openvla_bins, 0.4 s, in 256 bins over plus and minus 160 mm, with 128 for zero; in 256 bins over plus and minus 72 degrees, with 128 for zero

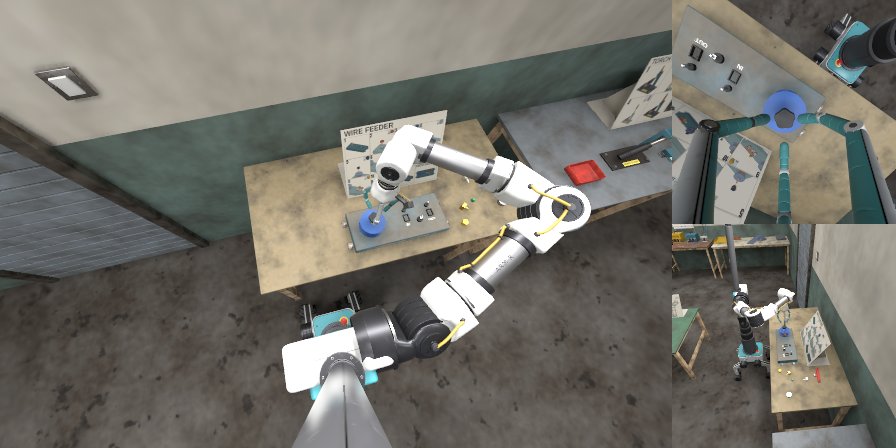R 144 -43 856, 0 36 93, -96 27 -10, 48, tips 0 -31 200, 26 15 199, -26 16 199. Base. Camera 976, 0 -36 -93

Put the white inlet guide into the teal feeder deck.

128 128 128 128 128 128 70 128 128 128 128 128 128 128 128 128 125 87 128
